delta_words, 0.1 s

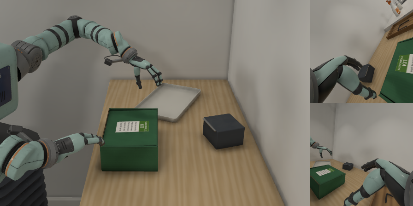R -181 523 834, 11 67 73, 91 -36 20, 81, tips 13 -11 103, 18 89 104, 3 90 105. L -20 566 1340, 30 94 -17, -81 35 47, 70, tips 13 2 105, 18 -80 105, 3 -80 105. Base. Camera 1627, 0 43 90, 100 0 0

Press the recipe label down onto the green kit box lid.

done
